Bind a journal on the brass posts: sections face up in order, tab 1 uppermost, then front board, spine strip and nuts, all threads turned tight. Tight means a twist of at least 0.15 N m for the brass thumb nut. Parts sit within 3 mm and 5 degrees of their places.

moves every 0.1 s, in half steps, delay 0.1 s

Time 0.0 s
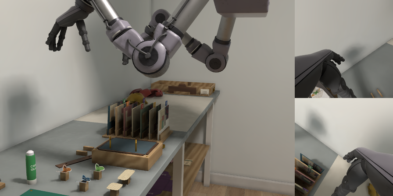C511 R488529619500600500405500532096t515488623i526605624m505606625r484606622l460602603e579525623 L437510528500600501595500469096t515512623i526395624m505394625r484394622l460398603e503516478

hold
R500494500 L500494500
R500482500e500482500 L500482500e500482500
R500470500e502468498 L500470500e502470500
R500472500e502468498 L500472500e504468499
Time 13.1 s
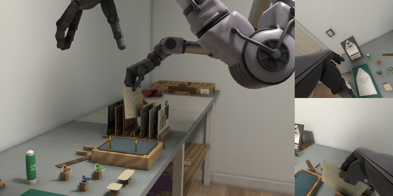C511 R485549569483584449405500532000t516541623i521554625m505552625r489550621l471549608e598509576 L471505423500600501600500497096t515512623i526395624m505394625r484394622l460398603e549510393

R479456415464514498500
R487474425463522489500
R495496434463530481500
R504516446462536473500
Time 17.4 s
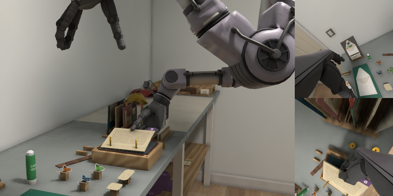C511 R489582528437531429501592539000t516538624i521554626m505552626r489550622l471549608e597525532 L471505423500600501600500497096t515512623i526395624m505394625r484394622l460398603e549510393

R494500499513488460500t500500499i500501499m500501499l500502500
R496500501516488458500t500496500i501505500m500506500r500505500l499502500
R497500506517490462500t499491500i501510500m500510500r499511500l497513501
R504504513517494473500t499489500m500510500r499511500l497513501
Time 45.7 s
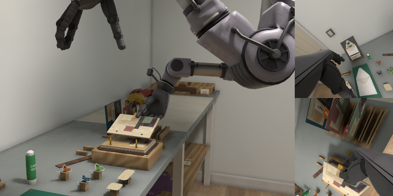C511 R492572539437535430502590544000t515540623i521553625m505552625r489551621l471549609e603524543 L471505423500600501600500497096t515512623i526395624m505394625r484394622l460398603e549510393

R494502487491500503500
R490504478487500504500
R485508469483500505500
R486512467483500505500
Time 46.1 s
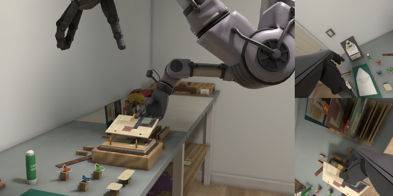C511 R492572536437531429501592540000t515540623i521553625m505552625r489551621l471550608e602524542 L471505423500600501600500497096t515512623i526395624m505394625r484394622l460398603e549510393

R489514470487500504500
R495514481491500503500
R496514487494500501500
R499514496
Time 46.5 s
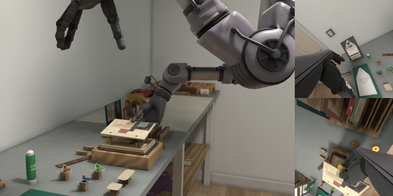C511 R489574530436521426497595530000t515540623i521553625m505552625r489551621l471550608e600524539 L471505423500600501600500497096t515512623i526395624m505394625r484394622l460398603e549510393

R498512498t505533482
R500510500504500499500
R498506498511500498500
R498502498511500496500
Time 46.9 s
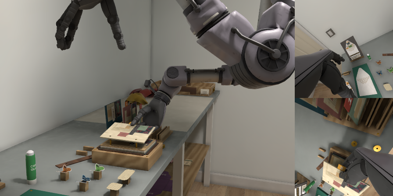C511 R488577529436521426498596529000t515540623i521553625m505552625r489551621l471550608e599525538 L471505423500600501600500497096t515512623i526395624m505394625r484394622l460398603e549510393

R498500498509500495500
hold
hold
hold
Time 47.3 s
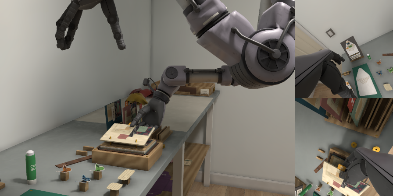C511 R488578528437527427500594535000t515540623i521553625m505552625r489550621l471550608e598525535 L471505423500600501600500497096t515512623i526395624m505394625r484394622l460398603e549510393

R500502500t502518493i499488495m500495497r500498499
Rt500501500i500499500m500499500r500499500
R500502498503498494500t500499500i500501500m500501500r500501500l500501500
R498502498506496487500
R496500497512492476500t500500499i500501499m500501499r500502500l500502500
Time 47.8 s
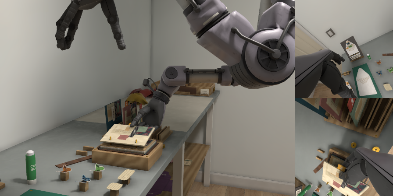C511 R488578528438529427501593536001t516538624i521555626m505553625r489551621l471550608e598525535 L472505423500600501600500497096t515512623i526395624m505394625r484394622l460398603e549510393

R494498499517490464500m500501500r500502500l500502500
R494498501519490461500t500496500i501505500m500506500r500505500l499506500
R497500504521490463500t500491500i501509500m500510500r499511500l498510500
R501502508519492471500t499489500r499509500
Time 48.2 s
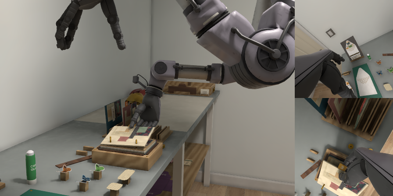C511 R488579528451549428519587546004t516537623i521557625m505555625r489554621l471553609e587525531 L471504423500600501600500497096t515512623i526395624m505394625r484394622l460398603e549510393

R501504514518496479500t500494500r499508500l498509501
R506506523513498486500t500499501m500502501
R511506530510498492500t500501501
R512504537507498497500
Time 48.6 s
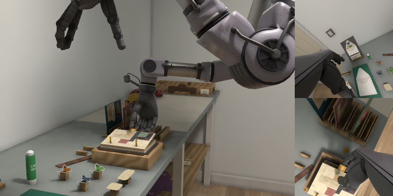C511 R489580531462564433530577556021t515528623i522564625m505564625r488564621l468564609e579524529 L471504423500600501600500497096t515512623i526395624m505394625r484394622l460398603e549510393

R512498535504496501500
R509478532507486507500
R504454525512474512500
R501428518519462518500
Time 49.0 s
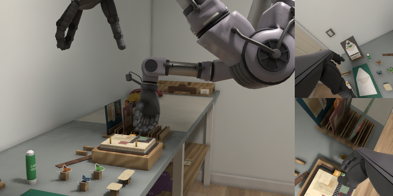C511 R492579539466568435527574562021t515529624i522565625m505564626r488565621l468565609e581524534 L471505423500600501600500497096t515512623i526395624m505394625r484394622l460398603e549510393

R498416514523454520500
R493422519524450523500
R490434533524450525500
R487454550524448525500
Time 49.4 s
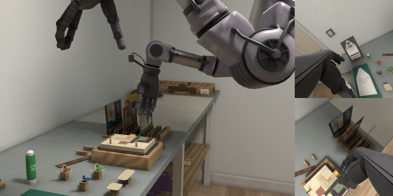C511 R491563543476574437495564577021t515529624i522565625m505564626r488565621l468565609e584524535 L471505423500600501600500497096t515512623i526395624m505394625r484394622l460398603e549510393

R486474567524448523500
R485486573524450523500
R484490578524450525500
R484492578524450525500
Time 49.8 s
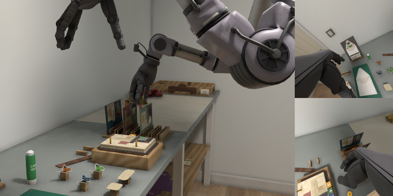C511 R489557556486582444455545577021t515529624i522565625m505564626r488565621l468565609e587522549 L471504423500600501600500497096t515512623i526395624m505394625r484394622l460398603e549510393

R484492578526450525500
R484496578526450525500
R484504576524450523500
R486516569521454520500
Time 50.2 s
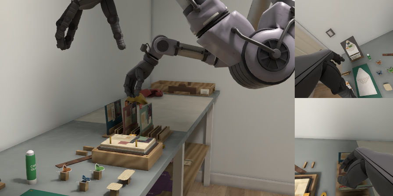C511 R486556573490589456423521560021t515529624i522565625m505564626r488565621l468565609e591515566 L471505423500600501600500497096t515512623i526395624m505394625r484394622l460398603e549510393

R487524561519460520500
R492524545515470517500
R496518532510480510500
R498510514505490505500
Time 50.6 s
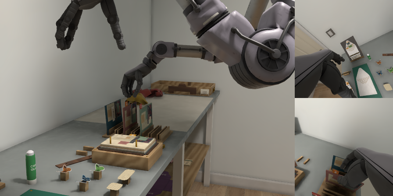C511 R483560587489593466407502536021t515529624i522565625m505564626r488565621l468566609e591510575 L471505423500600501600500497096t515512623i526395624m505394625r484394622l460398603e549510393

hold
hold
hold
R493522503499500496500t500502500m500498500r500499500l500498500
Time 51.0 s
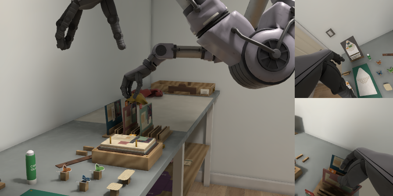C511 R483561588489594468405500531021t515529624i522565625m505564626r488565621l468565609e590509576 L471505423500600501600500497096t515512623i526395624m505394625r484394622l460398603e549510393

R489544504497498493500t500506500i500496501m500494500r500496500l501495500
R492550501l501495500
R498544500500500498500t500505500i500495500m500494500r500496500l501494500
R502528500t500505500i499494500m500494500r500496500l501494500
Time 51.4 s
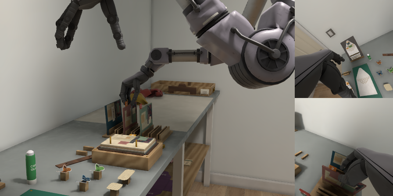C511 R482569589492594466405503531012t515534624i522561626m505559626r488561621l469561609e586511573 L471504423500600501600500497096t515512623i526395624m505394625r484394622l460398603e549510393

R500514500t500504500i499493500m500494500r500496500l501494500
Rt500505500m500494500r500496500l501494500
Rt500505500i499493499r500496500
R502502498t501508497i500495498m500497498r501494500l501495500
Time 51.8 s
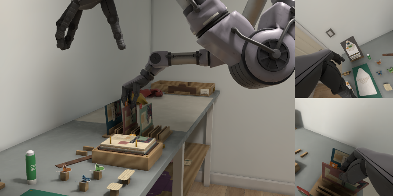C511 R482572589492594467405503531002t515537625i521555626m505554626r488557621l470554610e584512571 L471505423500600501600500497096t515512623i526395624m505394625r484394622l460398603e549510393

Rt503523490i499488495m500494496r501492500
Rt505536480i499482490m500490493
Rt505538478i498481490m500489494r500495498l500495499
R500500500t506538478i498480490m500488494r501493497
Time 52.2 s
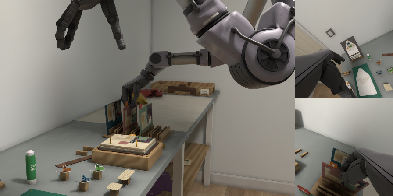C511 R482572589492594467405503531000t515539624i521552625m505553625r489552622l471552610e585512571 L471505423500600501600500497096t515512623i526395624m505394625r484394622l460398603e549510393

R500498500l500494498
R500492500t506537479l500494498
R498482500l500495498
R495466495498502500500
R493450484494502501500
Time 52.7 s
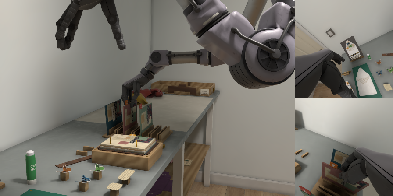C511 R482570588492594467405503530000t515539624i521552625m505552625r489552622l471551610e585511572 L471505423500600501600500497096t515512623i526395624m505394625r484394622l460398603e549510393

R488436465487502504500i498481490m500489494l500496499
R480424444479502506500l499497499
R473424422472500509500i498479489l499500500
R471426410468500510500i498478489l498500500
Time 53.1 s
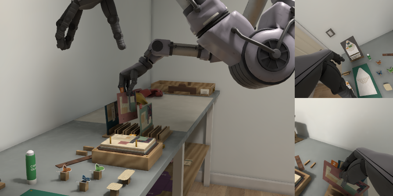C511 R478555579489589456405503531000t515540624i521554625m505552625r489550621l472548609e587510574 L471505423500600501600500497096t515512623i526395624m505394625r484394622l460398603e549510393

R470428403464502508500l498500500
R474434406464506506500
R481452411464514500500
R494474420463522491500
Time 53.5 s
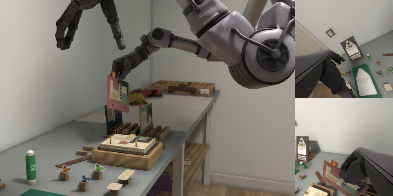C511 R473542561483577438405505532000t515540624i521553625m505552625r489550621l472548609e585512570 L471505423500600501600500497096t515512623i526395624m505394625r484394622l460398603e549510393

R506496432464532483500
R514514442466538476500
R523530451464542471500
R529542464465542469500
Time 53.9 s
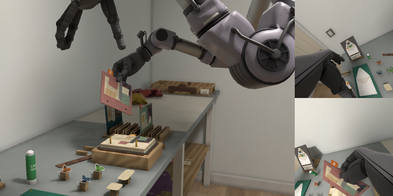C511 R473540543474559424419529551000t515540624i521553625m505552625r489550621l472548609e587519558 L471505423500600501600500497096t515512623i526395624m505394625r484394622l460398603e549510393

R534554478463544467500
R537560488463544467500
R540566495465544467500
R541568499465542469500
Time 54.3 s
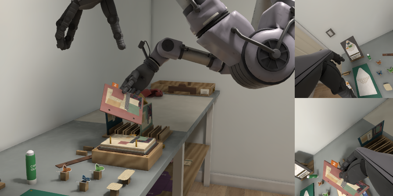C511 R479549539462547420444557560000t515540624i521553625m505552625r489550621l472548609e593523548 L471505423500600501600500497096t515512623i526395624m505394625r484394622l460398603e549510393

R541568499465542469500
R539566499467542470500
R537562496469540470500
R529550497474532475500
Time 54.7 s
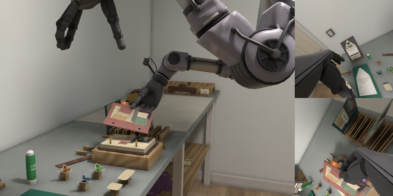C511 R488565539444536425483583553000t515540624i521553625m505552625r489550621l472548609e600523545 L471505423500600501600500497096t515512623i526395624m505394625r484394622l460398603e549510393

R522536500481522482500
R512522500490514490500
R506512501495508495500m500490495r500495497l500499500
R502502500498502498500
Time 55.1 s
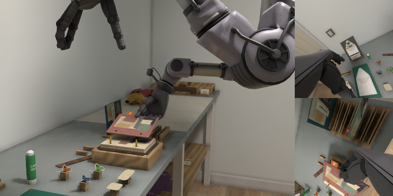C511 R492572539437534430500590543000t515540624i521553625m505552625r489550621l472548609e603524543 L471505423500600501600500497096t515512623i526395624m505394625r484394622l460398603e549510393

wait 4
R500500500
hold
hold
R497500491496500501500
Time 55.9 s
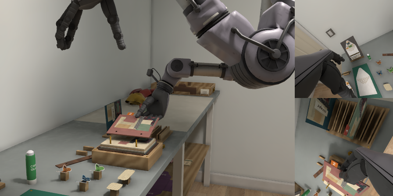C511 R492572539437534430501590543000t515540624i521553625m505552625r489550621l472548609e603524543 L471505423500600501600500497096t515512623i526395624m505394625r484394622l460398603e549510393

R493502482493500503500
R487506469489498506500
R485508461484498507500
R488512465485500505500
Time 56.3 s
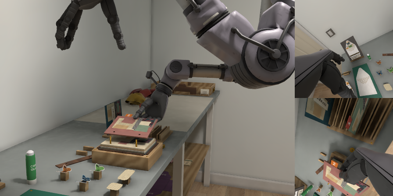C511 R490573534437527427498593537000t515540624i521553625m505552625r489550621l472548609e602524541 L471505423500600501600500497096t515512623i526395624m505394625r484394622l460398603e549510393

R492516476487500504500
R497518485491500503500
R499516494
R498512498502500498500
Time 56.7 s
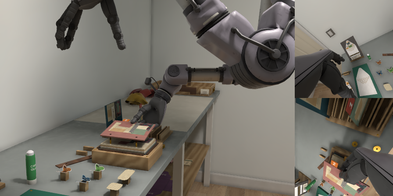C511 R489575529436520426495595529000t515540624i521553625m505552625r489550621l472548609e600525539 L471505423500600501600500497096t515512623i526395624m505394625r484394622l460398603e549510393

R498510498507500497500
R498506498509500497500
R500502498509500497500
hold
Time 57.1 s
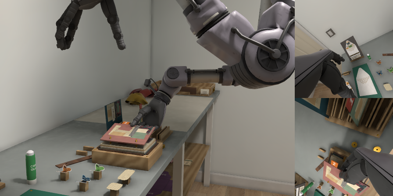C511 R489578528436524427497594533000t515540624i521553625m505552625r489549621l472548609e599525537 L471505423500600501600500497096t515512623i526395624m505394625r484394622l460398603e549510393

Rl500498499
hold
hold
Rt502520492i499489496m500495498r500498499l500500501
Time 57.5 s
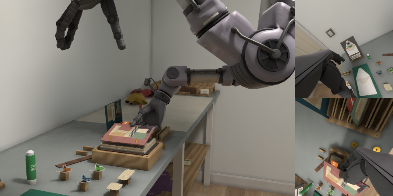C511 R489578528437525427497594535000t515540624i521554625m505552625r489549621l472547608e599525536 L471505423500600501600500497096t515512623i526395624m505394625r484394622l460398603e549510393

Rt499500500i500499500m500500501r500501500l500501500
Rt500499500i500501500m500501500l500501500
Rr500501500l500501500
Rt500500499i500501499m500501499r500501500l500502500
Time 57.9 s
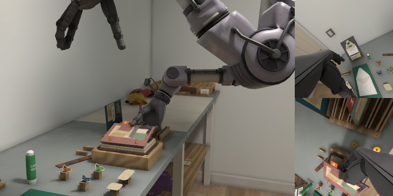C511 R489578528437525427497594535002t515537624i521555626m505553626r489551621l472548609e599525536 L471505423500600501600500497096t515512623i526395624m505394625r484394622l460398603e549510393

Rm500501499r500502500l500502500
Rt500496500i500505500m500506500r500505500l499506500
R500500500t500492500i501509500m500510500r499511500l498509500
Rt500491500i501510500m500510500r499512501l497513501
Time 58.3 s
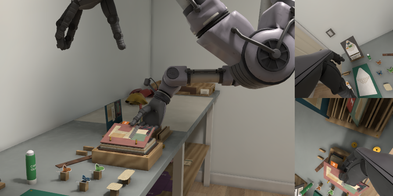C511 R489578528437525427497594535004t515537624i521557625m505555625r489553621l471550609e599525536 L471505423500600501600500497096t515512623i526395624m505394625r484394622l460398603e549510393

Rt500495500i501505500l498509500
Rl498508500
Rr500504500l499505500
R500502500503498496500r500504500
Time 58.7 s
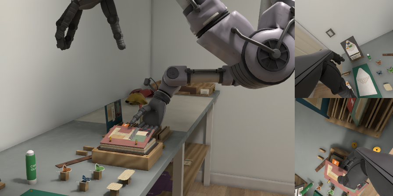C511 R488578528437525427497594535021t515529624i522565626m505564625r488562621l469562609e599525536 L471504423500600501600500497096t515512623i526395624m505394625r484394622l460398603e549510393

R500502500506498491500r500505500
R498504498509496481500m500501501
R498504498514492468500r500506501
R496504497517490460500
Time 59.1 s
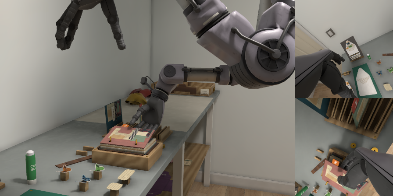C511 R488578528440532427503592538021t515529624i522565626m505564625r488563621l468566609e597525534 L471505423500600501600500497096t515512623i526395624m505394625r484394622l460398603e549510393

R494502499520490459500
R497502504519492463500r500498500
R500502510519494473500
R505502517517496483500r500497500
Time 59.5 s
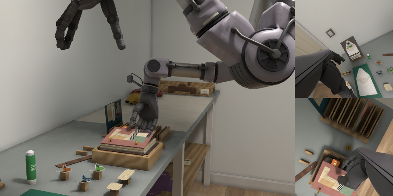C511 R488580529457556429525583550021t515529624i522565626m505565626r487568622l468566609e583524530 L471504423500600501600500497096t515512623i526395624m505394625r484394622l460398603e549510393

R508498524514496490500m500500499
R508484526513490498500
R506464525515480507500
R505444519518468513500
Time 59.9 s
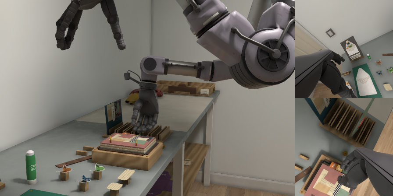C511 R490578534466568435527574562021t515529624i522565626m505565625r488565622l468566609e580524529 L471505423500600501600500497096t515512623i526395624m505394625r484394622l460398603e549510393

R501424514521458520500
R501420516522452522500
R502432525522450522500
R505450540524448523500
